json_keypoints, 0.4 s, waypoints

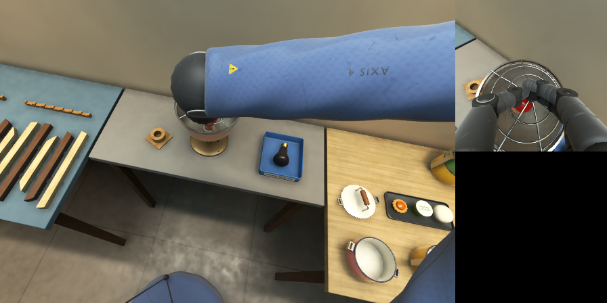R 738 5 250, 68 17 -72, 47 -85 25, 0, tips 0 -13 174, 15 -6 171, -15 23 178. Base. Camera 289 -118 779, 47 4 -88, 19 -98 6
{"arm": {"points": [656.9, -15.3, 336.5, 733.3, 13.1, 247.9, 742.8, -3.8, 252.9], "thumb": [0.0, -12.9, 174.2], "index": [15.2, -5.9, 171.1], "middle": [-15.2, 22.6, 178.2]}, "base": [0.0, 0.0, 0.000]}

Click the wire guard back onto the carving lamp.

{"arm": {"points": [656.2, -15.4, 318.5, 732.5, 12.3, 229.6, 742.0, -4.6, 234.7], "thumb": [0.0, 20.7, 153.3], "index": [15.2, -21.9, 160.8], "middle": [-15.2, -18.3, 157.2]}}
